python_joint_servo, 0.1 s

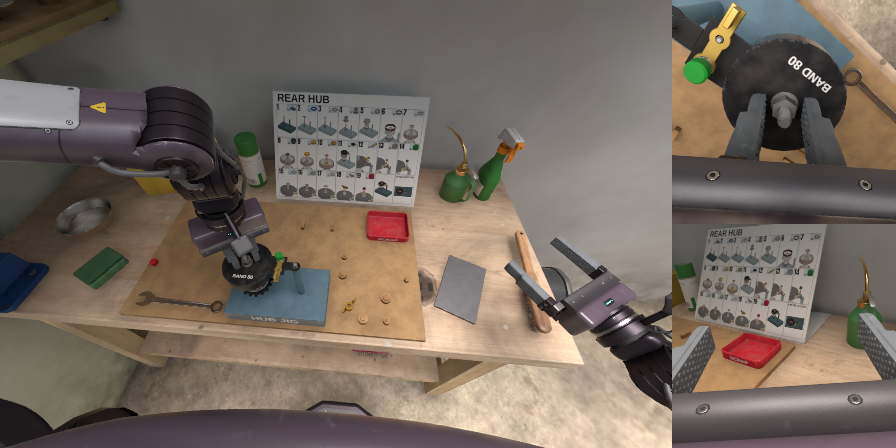R joints 38 107 -100 124 53 23 -109, 414 -334 214, 86 51 0, 51 -86 0, 110. L joints 134 46 -130 126 -68 19 -163, 391 199 183, 0 1 -100, -55 84 1, 27. Torso joints 797. Base. Camera 130 4 622, 63 5 -78, 8 -100 0
right.servo_j([0.657, 1.862, -1.750, 2.171, 0.932, 0.409, -1.897])
right.gripper.move(0.110)
left.servo_j([2.331, 0.795, -2.277, 2.207, -1.183, 0.334, -2.840])
left.gripper.move(0.027)
torso.move(0.797)
base.move(0.000, 0.000, 0.000)

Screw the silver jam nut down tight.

right.servo_j([0.657, 1.858, -1.751, 2.168, 0.933, 0.409, -1.897])
left.servo_j([2.313, 0.800, -2.261, 2.201, -1.195, 0.330, -2.525])
torso.move(0.798)
